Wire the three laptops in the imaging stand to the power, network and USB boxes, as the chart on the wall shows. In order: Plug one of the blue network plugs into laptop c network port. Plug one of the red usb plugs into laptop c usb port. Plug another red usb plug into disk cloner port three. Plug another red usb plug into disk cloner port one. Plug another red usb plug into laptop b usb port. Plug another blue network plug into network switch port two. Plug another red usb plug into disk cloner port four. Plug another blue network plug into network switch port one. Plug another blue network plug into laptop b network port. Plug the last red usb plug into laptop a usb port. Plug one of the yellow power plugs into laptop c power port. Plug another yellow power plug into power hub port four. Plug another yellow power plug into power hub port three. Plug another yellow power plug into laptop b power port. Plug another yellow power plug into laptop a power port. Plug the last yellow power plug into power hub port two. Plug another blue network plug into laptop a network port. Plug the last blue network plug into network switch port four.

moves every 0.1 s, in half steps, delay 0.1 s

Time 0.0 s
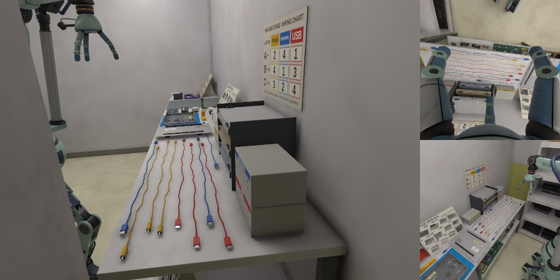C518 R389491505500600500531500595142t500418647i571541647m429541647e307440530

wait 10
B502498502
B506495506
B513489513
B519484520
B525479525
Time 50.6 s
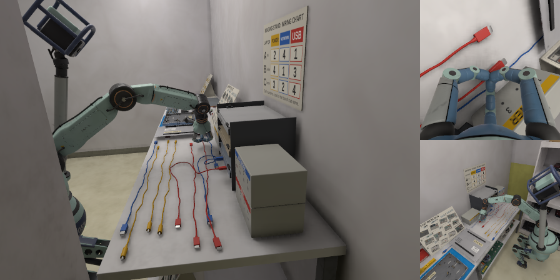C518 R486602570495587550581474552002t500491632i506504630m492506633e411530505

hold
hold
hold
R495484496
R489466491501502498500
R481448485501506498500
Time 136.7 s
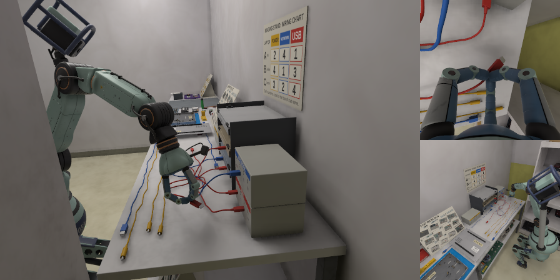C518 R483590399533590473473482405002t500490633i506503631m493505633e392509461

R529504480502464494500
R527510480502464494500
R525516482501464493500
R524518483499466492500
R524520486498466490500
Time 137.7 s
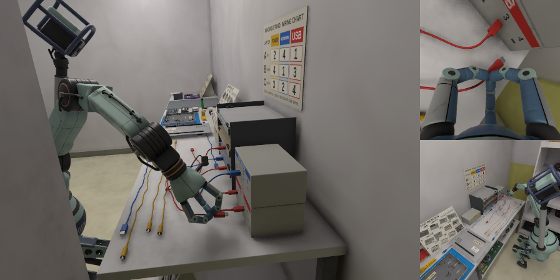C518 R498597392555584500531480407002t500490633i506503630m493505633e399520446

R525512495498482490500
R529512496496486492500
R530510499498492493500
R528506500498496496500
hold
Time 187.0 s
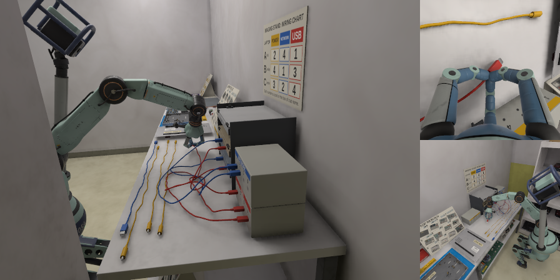C518 R473601551480587545561475575001t500490633i505503631m491506633e406522497

R504468467496524499500t500506496i495497496m508495494
R506464461496530499500
R506462455496534499500
R507460451497538497500
R508462450497538497500i494497496
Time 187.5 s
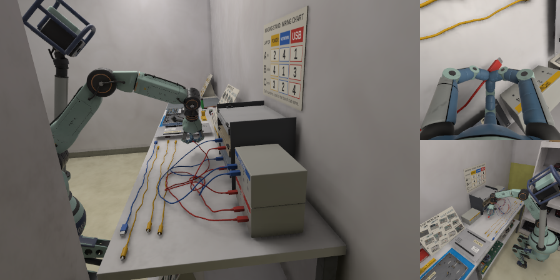C518 R475592541493589546577476559001t500490633i505503631m492506633e399513491

R508464450497538497500m509494494
R508466450498538499500
R508468450500536497500
R508472447500536497500t500507496i493496495m509494493
R509474445498538499500t500507495m510493492
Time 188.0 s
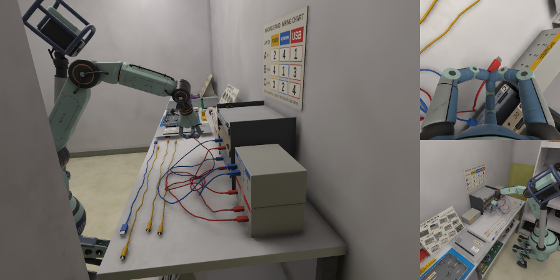C518 R478583528511589544592474529001t500490633i505503631m492506633e388505486

R509474445500538497500t500508495i492496494
R510476446501538496500
R509476445503538497500
R510476444503538497500
R509476445503536497500
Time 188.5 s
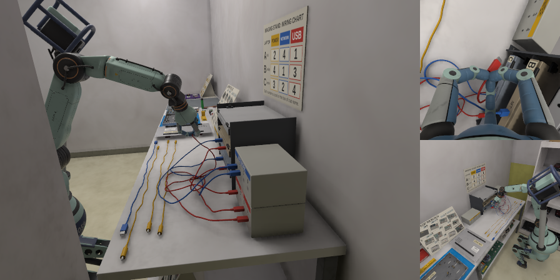C518 R481576512528588538596472494001t500490633i504503631m492506634e379499482

R510476446504536495500
R510476446504538495500
R509476445505536494500
R509476445505536494500
R510476444505536494500
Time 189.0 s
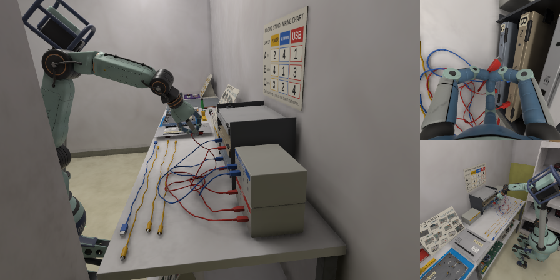C518 R484569497544585530587469461001t500490633i504503631m492506634e372496481

R512476445506536492500
R510476444508536491500
R509476445508536491500
R510476446506534492500
R512478451506532492500
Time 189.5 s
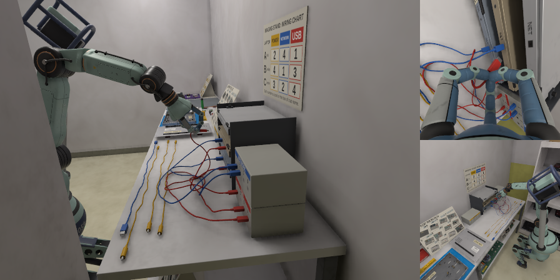C518 R487562482558579519566468432001t500491633i504503631m492506634e367494480

R514482455508528491500
R516484459506524492500
R522486464505520494500
R529490472502514494500
R532496483501506496500
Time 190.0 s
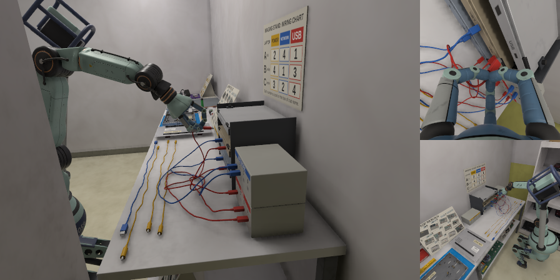C518 R492557470566574509546469417000t500491633i504503631m492506634e366494480

R531500494500502497500
R518502500
hold
hold
hold
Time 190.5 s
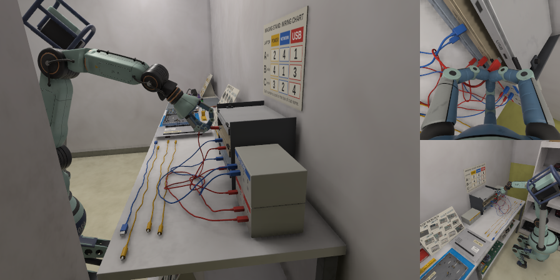C518 R498557467568573507542468415000t500491633i504503631m492506634e371496479

hold
hold
R503498500501500498500
R508498499501504498500
R511498499501506498500
R512498502501506498500
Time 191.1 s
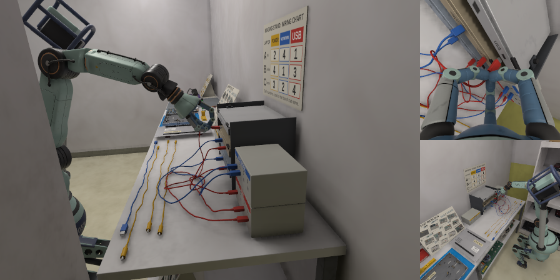C518 R499556467569572506540468414000t500491633i504503631m492506634e371496479

R510498500501506498500
R508502499
R507504498500502500500
R508506496
R508506496
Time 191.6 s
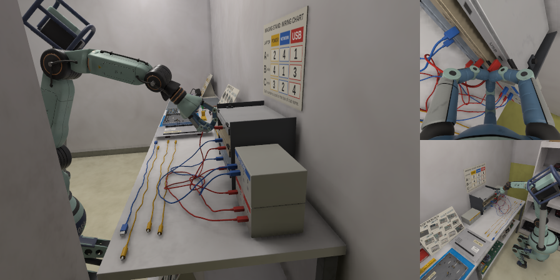C518 R501557467569572504537469413000t500491633i504503631m492506633e373497479

R508504499501502498500
R512500505501506498500
R513500506501508498500
R516502506500510497500
R519504502500508497500
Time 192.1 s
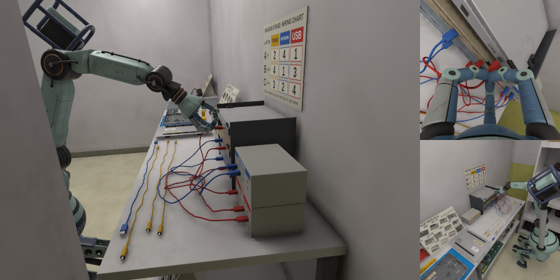C518 R502557468570571502533469411001t500490633i504502631m491505633e374497479

R520502501
R504502498500500500500
hold
hold
hold
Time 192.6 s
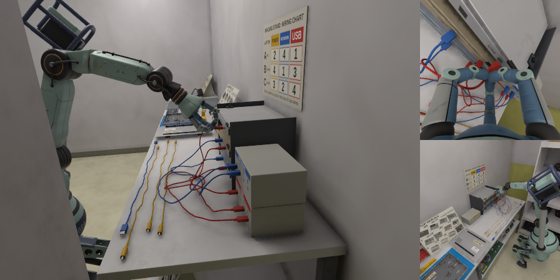C518 R502557468571571500531469410001t500490633i504502631m491505634e373497479

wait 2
R503502497
R497502497
R494502498
R491502498
Rt500507495i494496495m510494492
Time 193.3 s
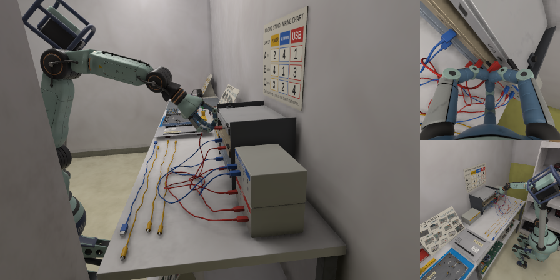C518 R502557468571571500531469410001t500490633i504503631m491505634e373497479

Rt500506496i495497497m508495494
hold
hold
R500498503
R501494506
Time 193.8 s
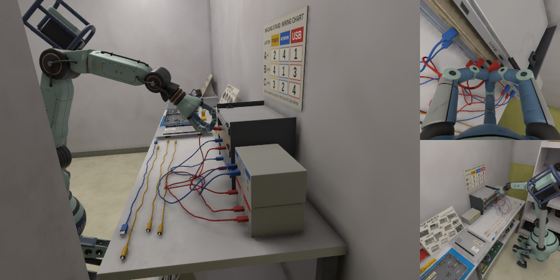C518 R501557467571571500531469410001t500490633i504503631m491505634e372496479

R502492507500498500500
R502492507
R502492507498498499500
R502496504
R504504498
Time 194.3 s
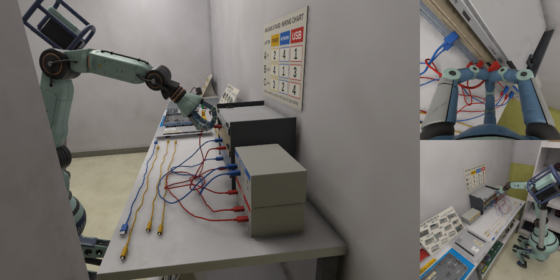C518 R501555469571571500532469411001t500490634i504503631m491505634e372496479

R507508495
R507508495
R507502498501496498500
R508498499500494497500t500507495i494496496m510495493
R511498499497492497500t500508495i494496495m510494492
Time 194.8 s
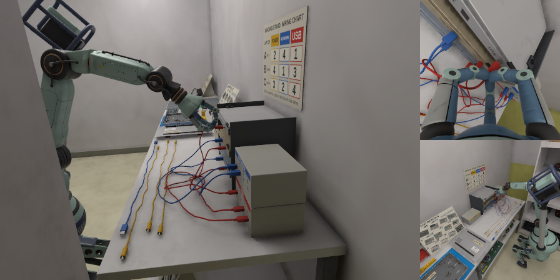C518 R502556469571570501533469411001t500490634i504502631m491505634e373497479

R514500499497492497500t500509494i493496494m511494491
R514502499498494499500
R516502500
R518502500
R518504500
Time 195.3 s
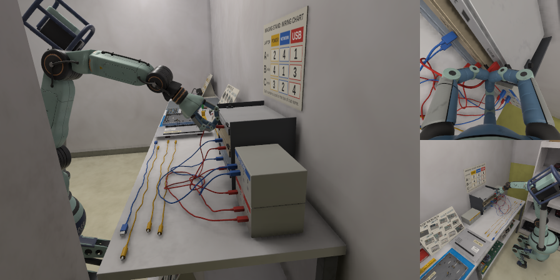C518 R504556468572569504537467413001t500490633i504502631m491505634e374497479

R516502500
hold
R504502501500500500500
hold
hold
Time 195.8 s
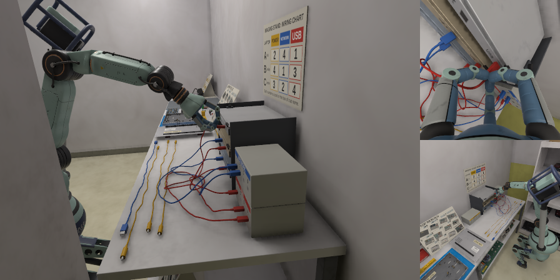C518 R504556468572570504537467413001t500490633i504502631m491505633e375497479

hold
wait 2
R503502500
R491500498500500497500t500506495i495497496m509495493
R476496498t500499497i504502499m501499496
R457480496t500490500i512506501m493504498
